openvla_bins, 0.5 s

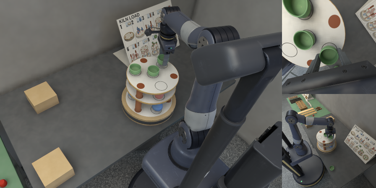R 104 -165 1104, -7 65 75, -20 -75 63, 53. Base. Camera 974, 7 -65 -75

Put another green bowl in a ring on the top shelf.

127 135 136 128 128 128 166 128 128 128
